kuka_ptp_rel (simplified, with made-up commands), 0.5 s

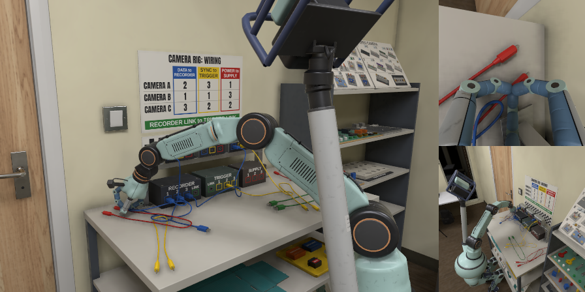R joints -31 36 65 -11 34 66, 652 371 855, 49 27 -83, 78 -56 28, 2, tips 0 -8 132, 8 4 129, -9 7 132. Torso joints 91. Base. Camera -402 773 1296, 77 -61 -20, -62 -79 0

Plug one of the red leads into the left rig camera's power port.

PTP_REL {A1 -0.25, A2 -1.47, A3 -1.85, A4 0.87, A5 3.11, A6 -0.70}
GRIP(0.0)
SET_index({index_x 1.8, index_y 0.5, index_z 1.1})
SET_middle({middle_x -1.9, middle_y 1.3, middle_z 1.7})
